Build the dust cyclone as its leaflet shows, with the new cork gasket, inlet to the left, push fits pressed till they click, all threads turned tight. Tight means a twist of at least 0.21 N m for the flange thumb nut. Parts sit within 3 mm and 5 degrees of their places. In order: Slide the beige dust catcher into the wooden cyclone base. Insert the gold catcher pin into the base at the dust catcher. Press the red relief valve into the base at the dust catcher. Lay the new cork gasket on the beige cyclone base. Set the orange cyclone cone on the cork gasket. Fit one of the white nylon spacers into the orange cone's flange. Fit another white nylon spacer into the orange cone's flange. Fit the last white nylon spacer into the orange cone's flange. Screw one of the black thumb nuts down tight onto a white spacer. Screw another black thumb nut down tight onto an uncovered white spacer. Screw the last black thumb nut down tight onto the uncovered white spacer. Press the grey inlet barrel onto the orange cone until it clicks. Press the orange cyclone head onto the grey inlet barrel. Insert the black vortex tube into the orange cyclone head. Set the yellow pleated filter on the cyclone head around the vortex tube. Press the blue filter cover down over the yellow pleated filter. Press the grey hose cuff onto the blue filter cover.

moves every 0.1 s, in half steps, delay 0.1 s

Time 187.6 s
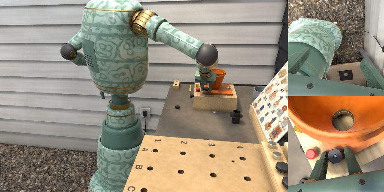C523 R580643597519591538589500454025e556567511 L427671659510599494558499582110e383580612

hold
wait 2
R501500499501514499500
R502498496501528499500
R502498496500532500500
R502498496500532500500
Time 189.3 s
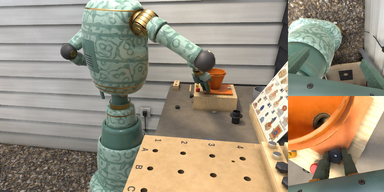C523 R580643597538590520546500411025e555575517 L427671659510599494558499582110e383580612

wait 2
R499500499500496500500
hold
R499500499500500500500
R500498497500506500500
R499498496500514500500
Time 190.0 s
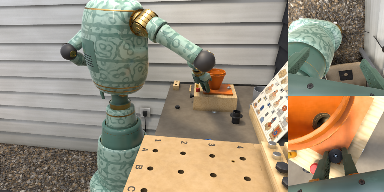C523 R580643597538590520547500412025e555575517 L427671659510599494558499582110e383580612

R499498496501518501500
R500498497501516501500
hold
R500498497500506500513
hold
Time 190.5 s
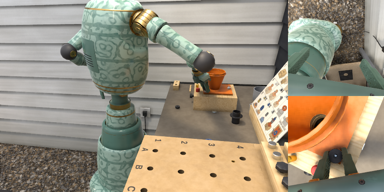C523 R580643597540590517539500408025e555576518 L427671659510599494558499582110e383580612

hold
hold
hold
hold
hold
R489476494
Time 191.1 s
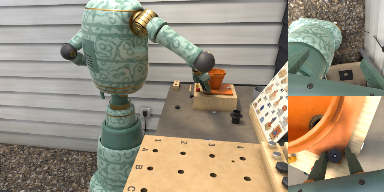C523 R580643596540590516537500407038e555576518 L427671659510599494558499582110e383580612

R476454487500504500500
R467456474501522501500
R462474462500544503503
R453490453499564501500
R446498446499578501500
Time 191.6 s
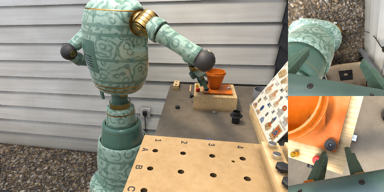C523 R574635591541590510522501402039e554574515 L427671659510599494558499582110e383580612

R442500442499584501500
R438502440497584503500
R440502442497582503500
R438500443499584501503
R437500444499584501500
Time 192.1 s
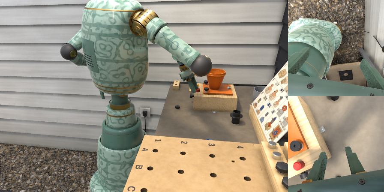C523 R557635575535591477444500417042e552580517 L427671659510599494558499582110e383580612

R438502446499582501500
R441502449497578503500
R445500453497570503500
R453500462499560501500
R460500469499550501500
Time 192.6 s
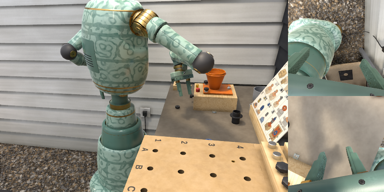C523 R541635562512591460404500472044e554575515 L427671659510599494558499582110e383580612

R470500476500538503500
R478500482500528503500
R486500491
hold
R500498500500502500500
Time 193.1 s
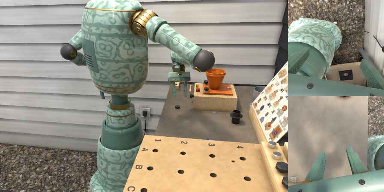C523 R535635557500591458400499498044e553573512 L427671659510599494558499582110e383580612

hold
hold
R500500500 B504503504
B510508511
B517515518
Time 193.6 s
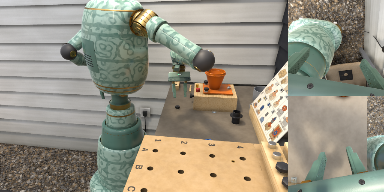C523 R536635559501591459400500498044e555573515 L427670659510599494557499582110e384580613

B523520524
B528525531
B531528535
B534531538
B535532539
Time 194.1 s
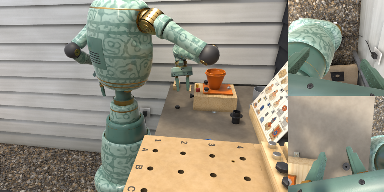C523 R544635583504591459401499488044e566573539 L426671673511599495549499587110e387580622

B536532538
B533529536
B530526533
B525522527
B520518521
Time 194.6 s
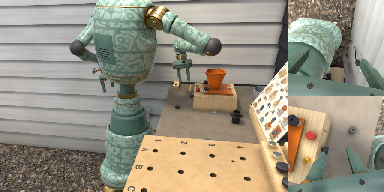C523 R551635619510591459403499475044e579573578 L422671692511599496537499593110e390580636

B513511514
hold
hold
hold
hold
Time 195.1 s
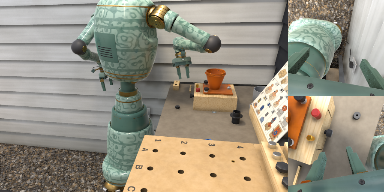C523 R552635630512591460404499471044e582573591 L421671698511599497533499594110e391580641

hold
hold
hold
R491514478
R480532456
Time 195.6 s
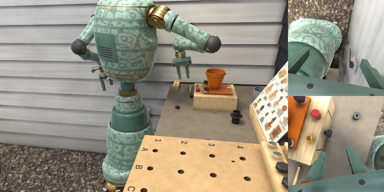C523 R552635630512591460404499471044e582573591 L421671697511599497533499594110e391580641

R468546434
R461556418
R459562412
R460562411
R463558417
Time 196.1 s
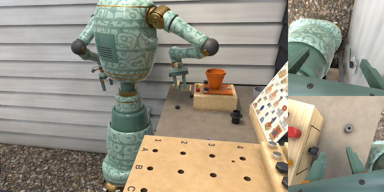C523 R544648612512591460404499471044e575574578 L421671697511599497533499594110e391580641

R471552431501500499500
R484542454
R495532474500500500500
R500522489
R500512494
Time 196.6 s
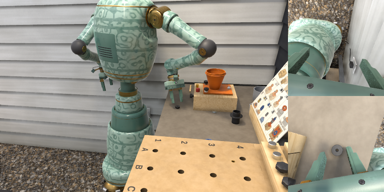C523 R538661596513591460405500470044e570574571 L421671697511599497533499594110e391580641

hold
hold
hold
R501502499
R501506499
R501510499
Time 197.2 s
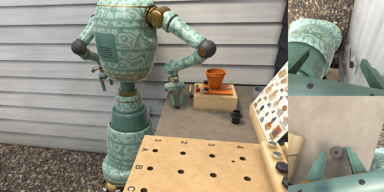C523 R538662596513591460405500470044e570574571 L421671697511599497533499594110e391580641

R501510499
R500510500
R500510500
R500510500
R500510500
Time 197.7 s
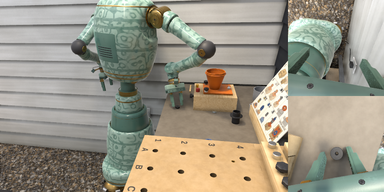C523 R538665595513591460405500470044e570575571 L421671697511599497533499594110e391580641

R499510501
R500510500
R500510500
R499508499
R499508499
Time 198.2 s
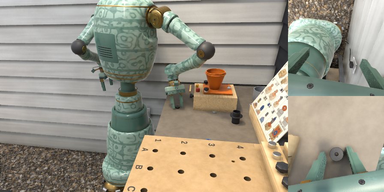C523 R538668595513591460405500470044e569577572 L421671697511599497533499594110e391580641

R500500500500500500503
R500500500500500500503
hold
hold
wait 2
R500500500500500500460
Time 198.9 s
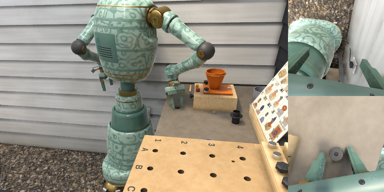C523 R538668595512591460405500470046e569577572 L421671697511599497533499594110e391580641

R499500501500500500460
R500500500501500499490
R500500500501500499490
R500500500500500500490
hold
hold
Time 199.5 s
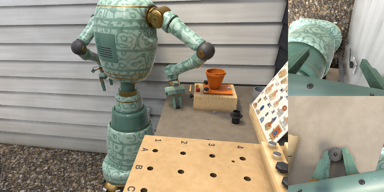C523 R538668595513591460405500470026e569577572 L421671697511599497533499594110e391580641

R500474508500504500500
R499448520500508500500
R500432547500516500500
R498424574500526500500
R497420585497532500500
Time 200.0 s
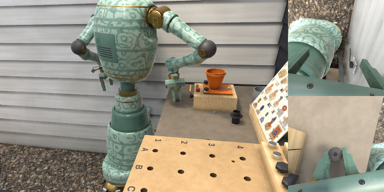C523 R538657602509591459402500479026e571575572 L421671697511599497533499594110e391580641

R502418589497532500500
R514420588500534500500
R531424586500538500500
R557438575499542501500
R582456561499542501500
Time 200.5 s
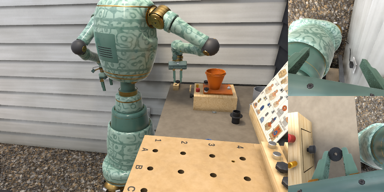C523 R542637625495591458401500511026e578575585 L421671697511599497533499594110e391580641

R601474543500540500500
R612486529500536500500
R617494519500534500500
R617498516501532499500
R620500516501532499500
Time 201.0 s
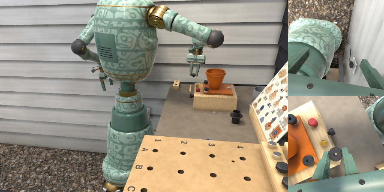C523 R571632634480590462411500545026e583565586 L421671697511599497533499594110e391580641

R618500515501530499500
R617500511500532497500
R615500499500534497500
R604500471499538499500
R589500443500540500500
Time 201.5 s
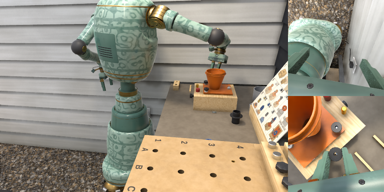C523 R602632635469590470429499571026e586564590 L421671698511599497533499594110e391580641

R565500414500538497500
R541502395500534497500
R527502395499530499500
R520504404500526500500
R508514438500516500500
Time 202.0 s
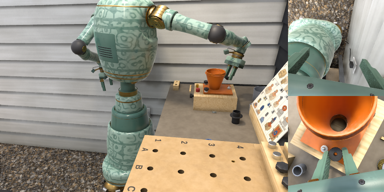C523 R615632611462591481456500590026e583558581 L421671697511599497533499594110e391580641

R495522472
R492520491
R495514494
R497506497500502500500
hold
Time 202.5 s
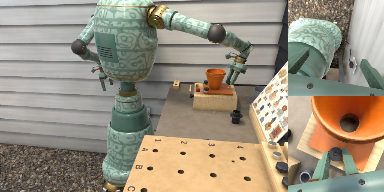C523 R615637604461591483460500591026e582557577 L421671698511599497533499594110e391580641

hold
R499500499
R499504496
R499506496
R499508499
R500508500
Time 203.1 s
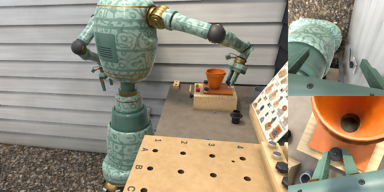C523 R615638604461591483460500592026e582557577 L421671697511599497533499594110e391580641

R500506500
R500506500
R500506500
R499508499
R499508499
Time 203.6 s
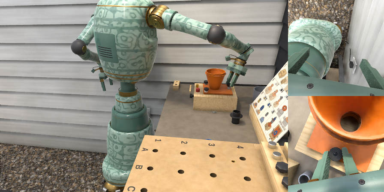C523 R615640604461591483460500592026e582558578 L421671697511599497533499594110e391580641

R499506499
R500498500500500500500
R499498499
hold
hold
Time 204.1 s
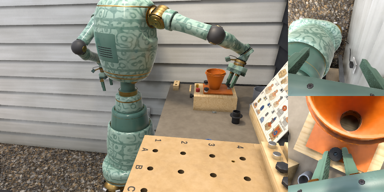C523 R615640604461591483461500592026e582559578 L421671698511599497533499594110e391580641

hold
hold
R499500499500512500500
R499500501499526501500
R499500501499532501500
R499500501500534500500
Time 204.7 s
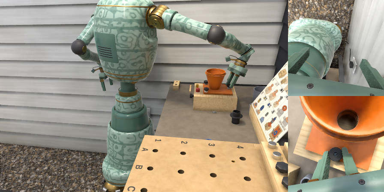C523 R615640604460591488472500596026e582558578 L421671697511599497533499594110e391580641

R499500501500534500500
R499500501500532500500
R499500501500532500500
R499500501500530503510
R499500501500520503500
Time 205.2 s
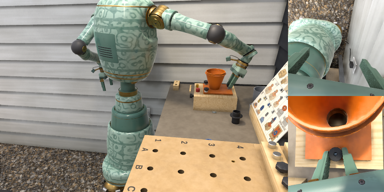C523 R615640604458591502505500600036e581557575 L421671697511599497533499594110e391580641

R500502500
R499506499
R494512500
R483510502499500499492
R474502505
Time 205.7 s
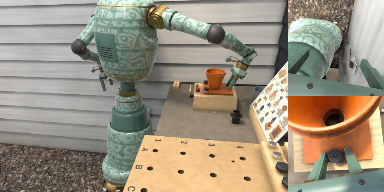C523 R614642604457590503508500600036e581557575 L421671697511599497533499594110e391580641

R485498495501500499500
R502498487
R523498487
R533498491
R531500498
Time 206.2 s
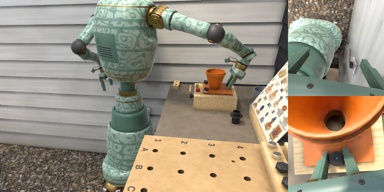C523 R614642604458591504508500600029e580556574 L420671698511599497533499594110e391580640

R518500508
R498500516
R478498515
R466498510
R467498503
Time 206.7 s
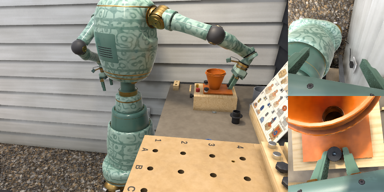C523 R614642605458591503508501600029e581558576 L421671697511599497533499594110e391580641

R483498494
R500498486
R520500486
R531500490
R530500499
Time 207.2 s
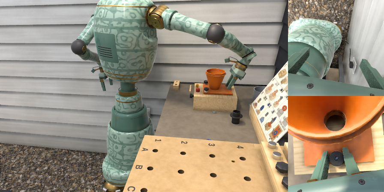C523 R615642604458591504508500600029e580558575 L420671698511599497533499594110e391580641

R520500509
R498498516
R478498515
R466498510
R466498505
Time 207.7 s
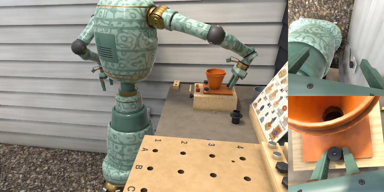C523 R614642605458591503508501600029e581558576 L421670697511599497533499594110e391580641

R480498494
R500498486
R522500485
R533500491
R531500498
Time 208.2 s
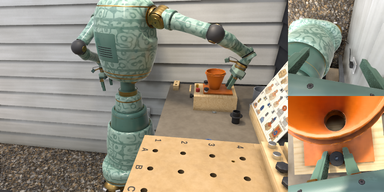C523 R614642604458591504508499600029e580556574 L420671698511599497533499594110e391580640

R520500509
R497500514
R477500516
R467500512
R469498502
